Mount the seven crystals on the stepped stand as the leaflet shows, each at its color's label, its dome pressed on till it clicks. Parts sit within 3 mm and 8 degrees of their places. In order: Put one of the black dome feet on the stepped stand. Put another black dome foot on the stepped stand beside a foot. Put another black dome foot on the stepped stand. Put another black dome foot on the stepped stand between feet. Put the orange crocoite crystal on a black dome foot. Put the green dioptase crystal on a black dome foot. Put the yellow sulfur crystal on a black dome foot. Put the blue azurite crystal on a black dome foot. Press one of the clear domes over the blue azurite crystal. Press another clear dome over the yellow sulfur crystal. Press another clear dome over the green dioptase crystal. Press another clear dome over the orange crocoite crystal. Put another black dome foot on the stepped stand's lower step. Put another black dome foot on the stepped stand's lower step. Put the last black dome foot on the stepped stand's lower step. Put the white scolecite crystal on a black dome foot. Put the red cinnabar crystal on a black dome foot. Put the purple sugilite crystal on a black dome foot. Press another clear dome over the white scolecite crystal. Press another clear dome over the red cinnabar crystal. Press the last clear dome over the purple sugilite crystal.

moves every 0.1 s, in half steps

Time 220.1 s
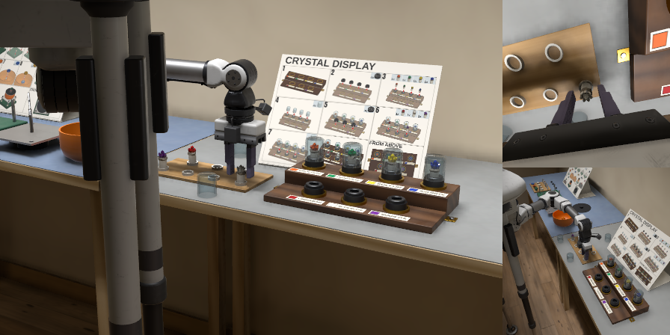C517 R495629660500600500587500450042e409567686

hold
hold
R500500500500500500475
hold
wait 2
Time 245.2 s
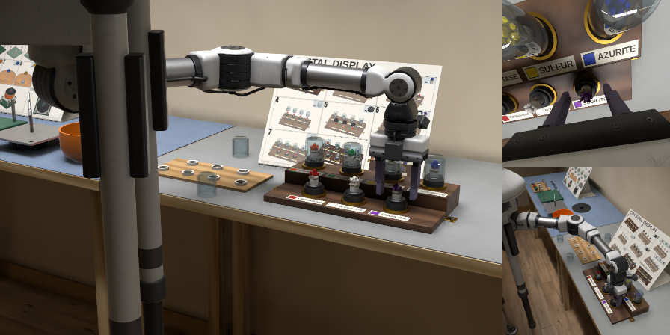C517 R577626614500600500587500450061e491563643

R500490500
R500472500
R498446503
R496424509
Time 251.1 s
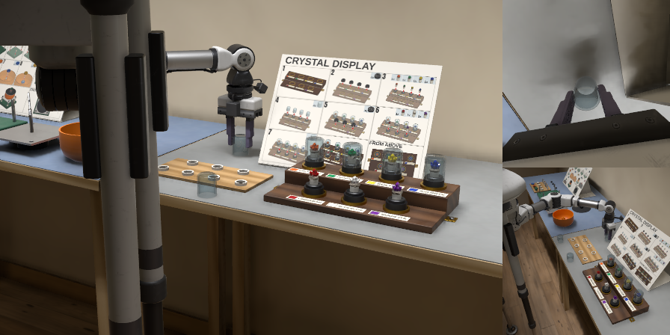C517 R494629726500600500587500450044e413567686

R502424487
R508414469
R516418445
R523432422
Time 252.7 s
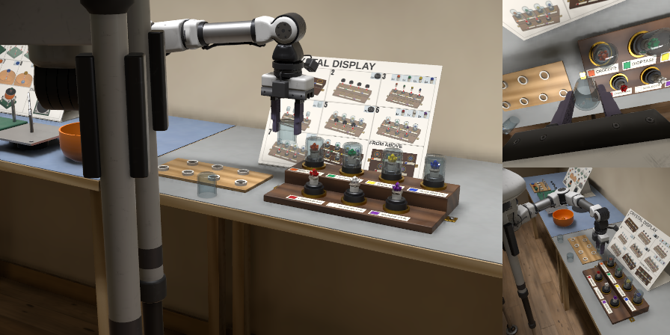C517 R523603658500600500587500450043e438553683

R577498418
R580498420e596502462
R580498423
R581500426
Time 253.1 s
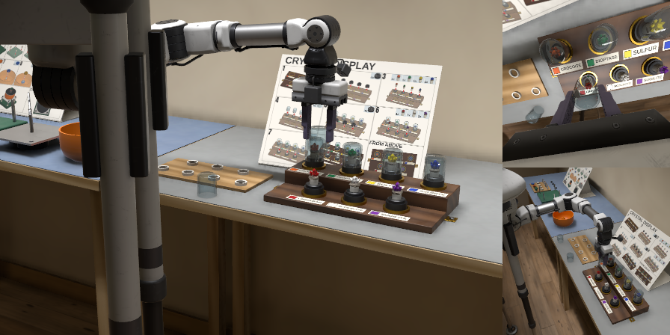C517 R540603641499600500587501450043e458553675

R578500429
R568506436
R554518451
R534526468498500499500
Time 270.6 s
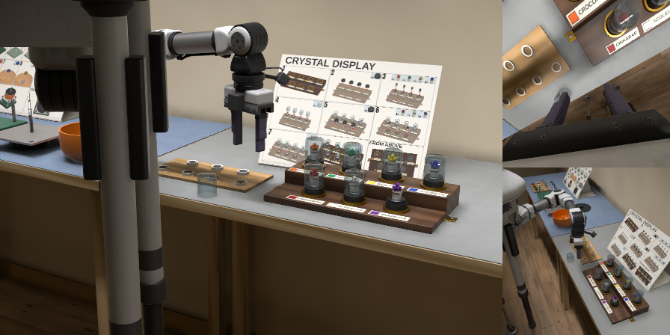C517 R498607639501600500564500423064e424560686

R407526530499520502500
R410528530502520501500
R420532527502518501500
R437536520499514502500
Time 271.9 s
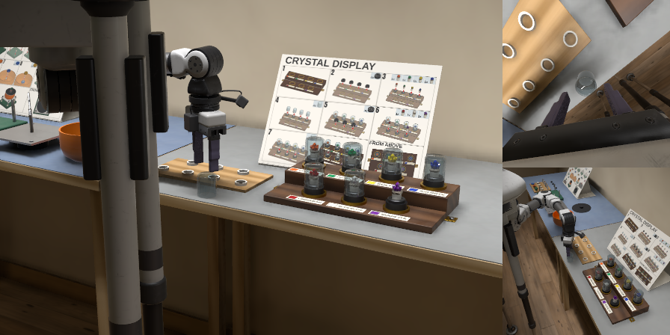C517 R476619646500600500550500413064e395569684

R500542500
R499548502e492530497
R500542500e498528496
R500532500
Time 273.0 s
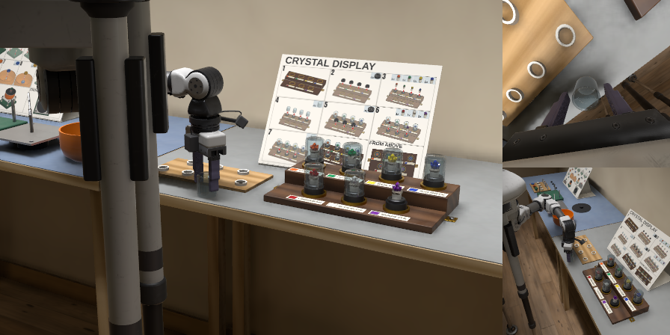C517 R476631646500600500550500413064e394575683

hold
hold
hold
hold
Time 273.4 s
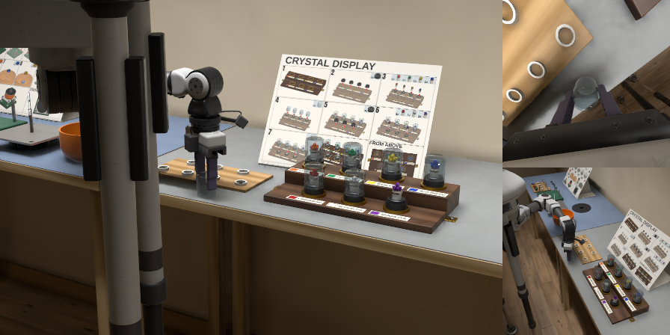C517 R476631646500600500550500413044e394575683

hold
R501490498
R501472498500500500490
R519458492
R547456478500498500500
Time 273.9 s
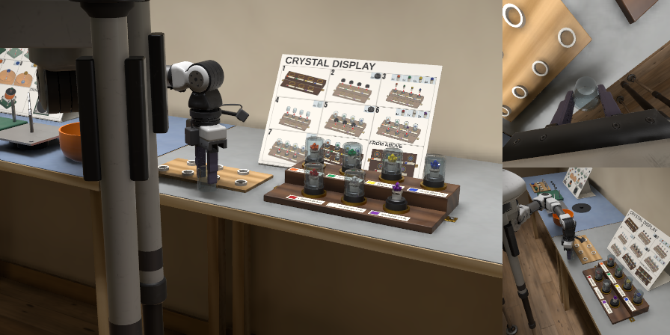C517 R477626646500600500550500413044e396572684

R576460465500496500500
R594466455500494500500e623488512
R599470452
R602472451501496498500
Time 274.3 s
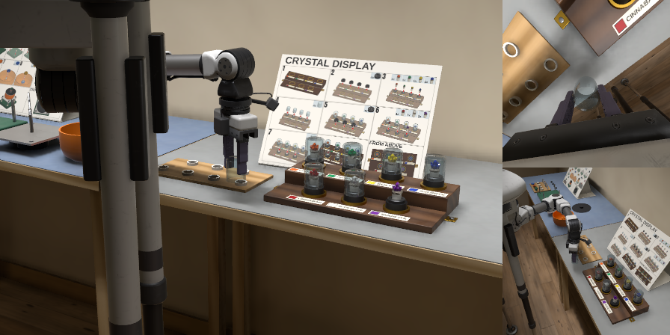C517 R495619637499600500553500415044e420569686

R602472454501494498500
R604472455498494499500
R604472458498496499500
R604472461500496497500
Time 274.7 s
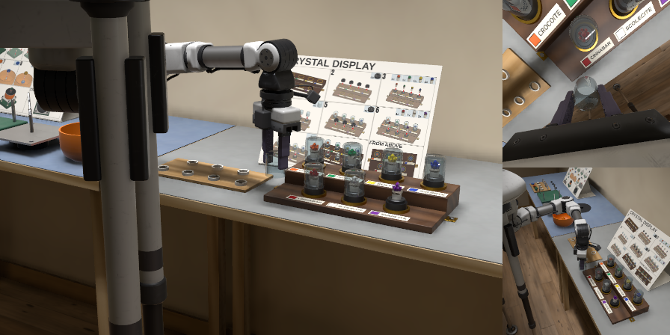C517 R517613628499600500556500417044e445564681

R606472465500494497500e597486458
R607470470501494498500e594484451
R608472473500494500500
R608472476
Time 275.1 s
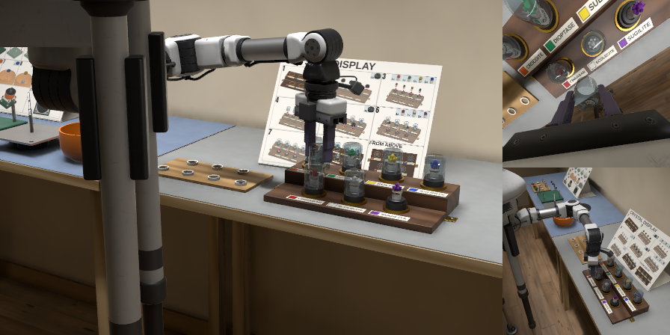C517 R539607621499600500559501420044e466560670

R610472480500496497500
R612472481500494497500
R609480482501494498500
R605490484501496498500
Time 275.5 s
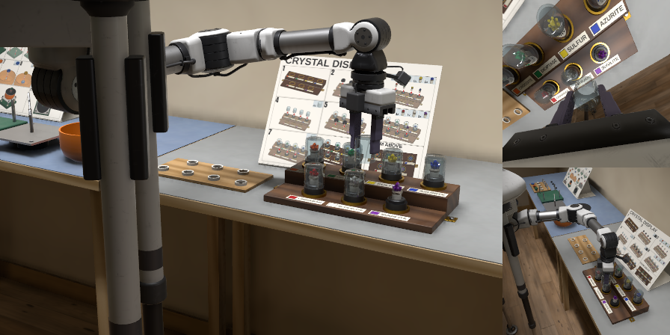C517 R562601616499600500562500422044e482555655

R588508489501496498500
R564528495500496497500
R536540499
R516536502
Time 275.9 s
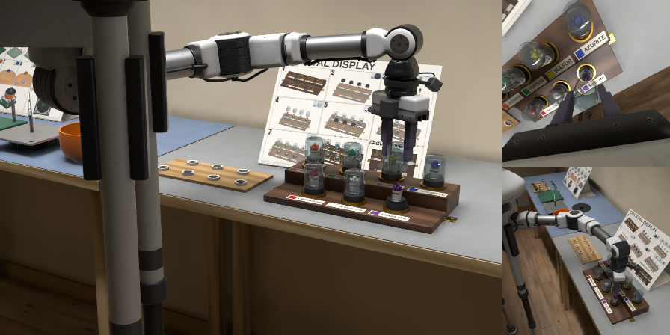C517 R576605614500600500564500423044e491556643

R504526501
R499516502
hold
R500502503
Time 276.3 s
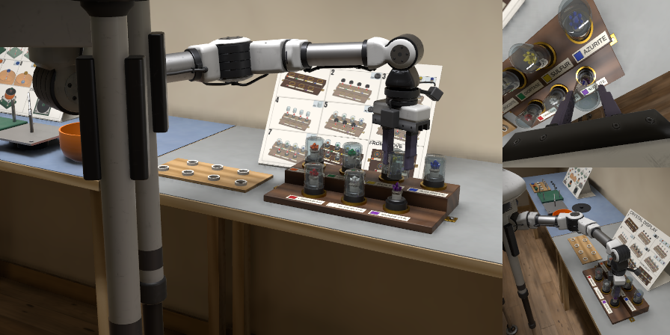C517 R577610614500600500564500423044e491558643

hold
hold
hold
R500524500
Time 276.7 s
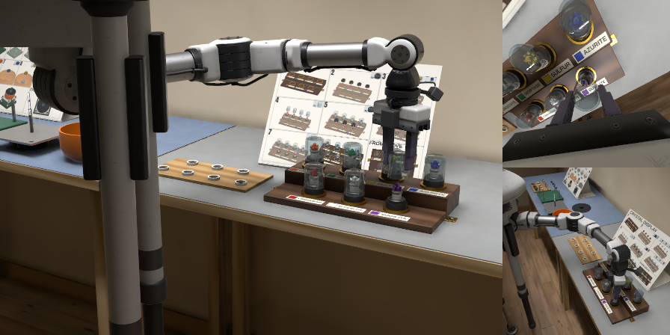C517 R577610614500600500564500423044e491558643

R500546500
R500554500
R500544500
R500534500
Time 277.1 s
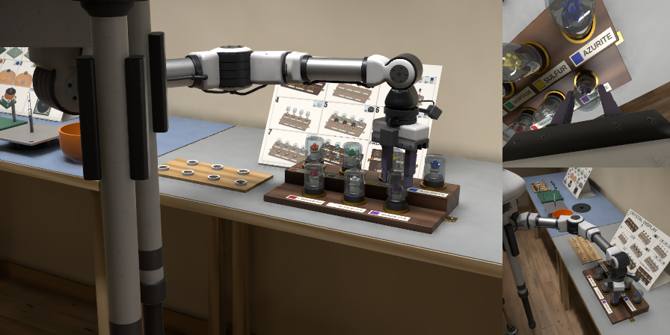C517 R577619614500600500564500423044e491563644

R499526502
R499522502
R500524500
R501528498
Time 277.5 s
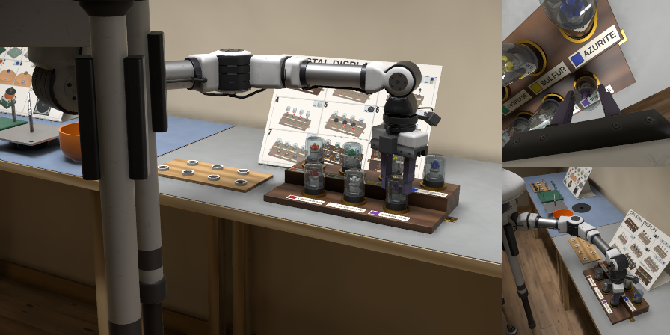C517 R577623614501600500564500423044e491564644

R500534500
R500536500
R500534500
R500522500
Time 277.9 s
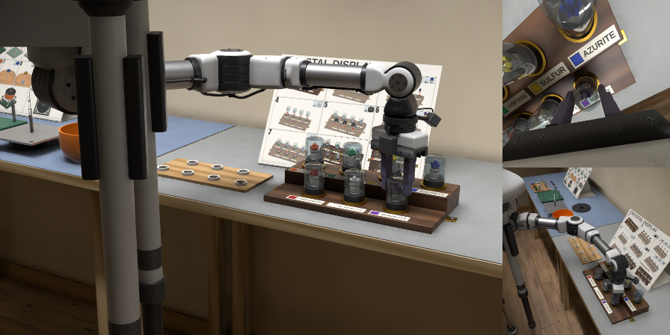C517 R577623614501600500564500423044e491565644

R500510500
R500500500e499506502
R500492500
R500490500
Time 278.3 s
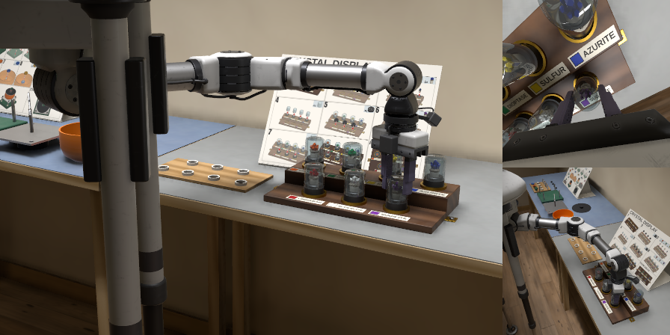C517 R577622614500600500564500423044e491565644

hold
hold
hold
R500506500
R500512500
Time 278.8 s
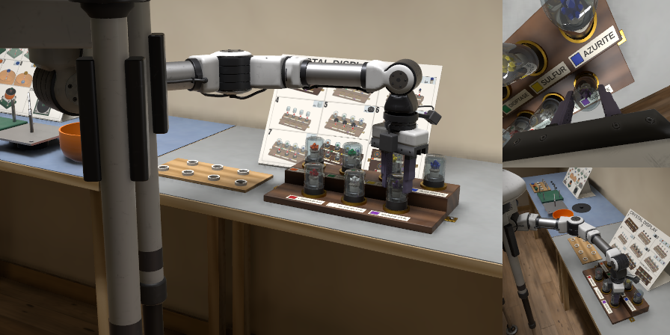C517 R577622614500600500564500423044e491565644

hold
hold
R500504500500498500526
hold
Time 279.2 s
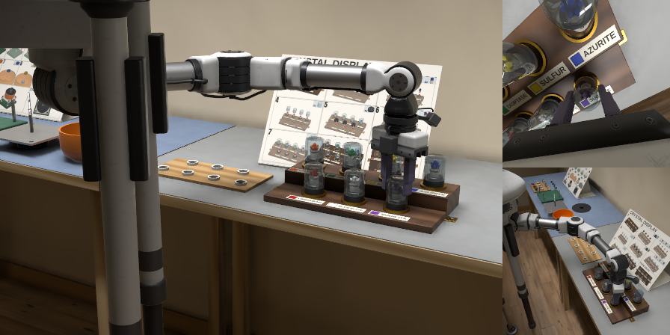C517 R577623614500600500565500424044e491565644

R500504500500500500500
hold
hold
hold
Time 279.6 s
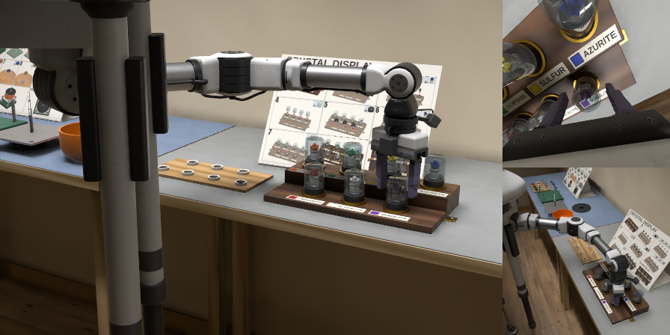C517 R577624614500600500564500424070e491565644

R500496500
R500480500
R498458499
R494434498
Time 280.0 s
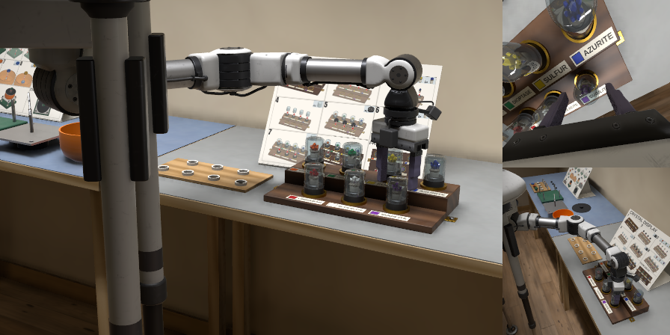C517 R577620614500600500564500424070e491563644

R488416499
R478408499
R467412498
R452426494
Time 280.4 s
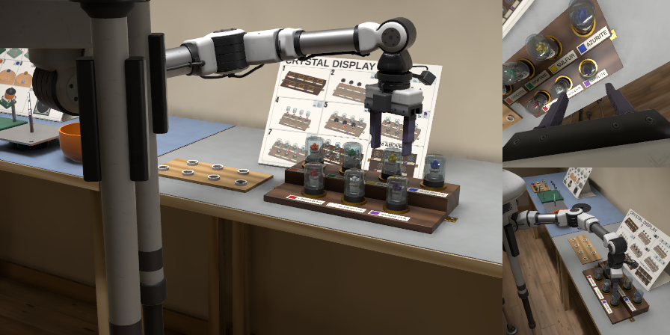C517 R571599614501600500564500424070e489554647

R443444492
R451464496
R465480496
R482492497
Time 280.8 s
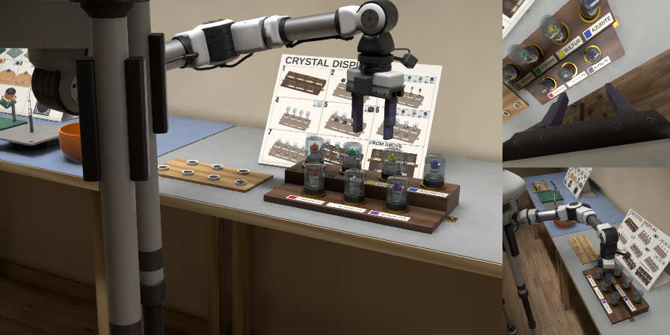C517 R562592613501600500564500424070e483550653

hold
hold
hold
hold
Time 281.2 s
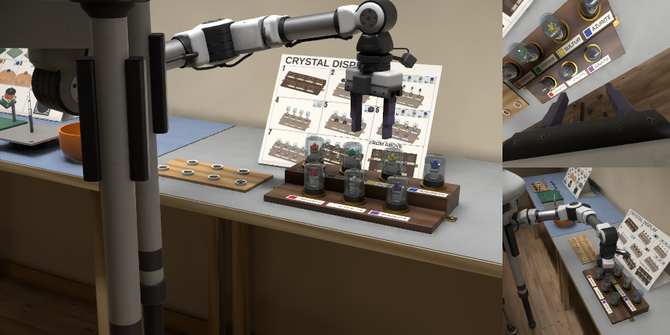C517 R562592613500600500565500424070e483550654

hold
hold
hold
hold
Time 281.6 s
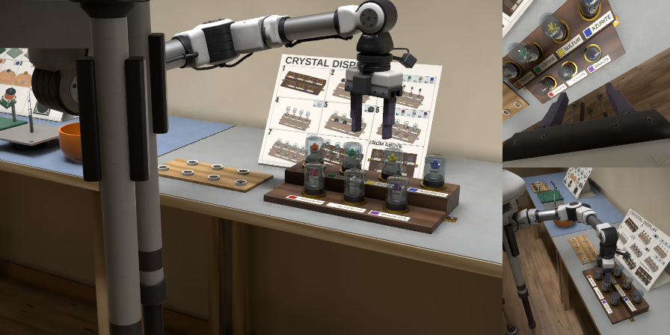C517 R562592613500600500565500424070e483550653

done
